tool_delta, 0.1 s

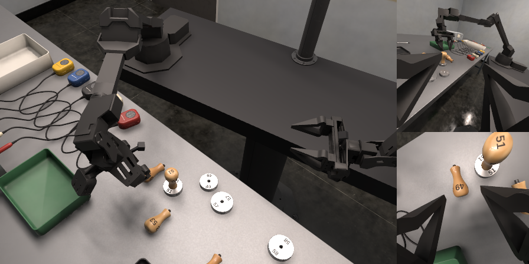R -149 683 457, 33 90 27, 61 1 -79, 56. L 218 580 468, -98 0 21, 21 -1 98, 66. Camera 756, 0 76 65, 100 1 0

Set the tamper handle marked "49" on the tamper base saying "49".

R494495508501503494500 L500500500500500500500
